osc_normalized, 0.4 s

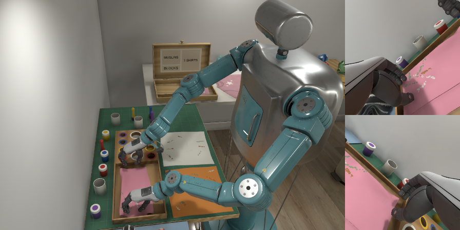R 623 -11 834, 12 0 -99, 99 0 12, 34, tips 15 23 124, 21 71 125, 4 72 125. L 617 197 796, 31 0 -95, -95 0 -31, 34, tips 15 -22 125, 21 -71 126, 4 -71 126. Base. Camera 598 814 1696, -15 -80 -59, -99 15 4

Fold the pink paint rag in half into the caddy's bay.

[0.000, 0.000, 0.000, 0.000, 0.000, 0.000, 0.29, 0.000, 0.000, 0.000, 0.000, 0.000, 0.000, 0.000, 0.000, 0.000, -0.031, -0.013, -0.003, 0.000, 0.000, 0.000, 0.29, 0.000, 0.000, 0.000, 0.000, 0.000, 0.000, 0.000, 0.000, 0.000, 0.000, 0.000, 0.000]
